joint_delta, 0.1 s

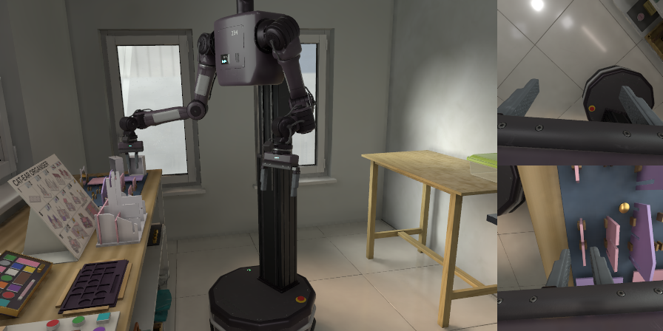R joints 4 14 43 72 -55 -81 -49, 378 -498 868, 0 0 -100, 87 -50 0, 26. L joints -30 -8 43 116 -62 -68 31, 245 370 903, 17 3 -99, 17 -99 0, 110. Torso joints 920. Base. Camera 1057 1187 1251, -63 -75 -22, -76 65 -3

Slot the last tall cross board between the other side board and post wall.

R547575448380554558468500 L499500501500500501500500 B500500500
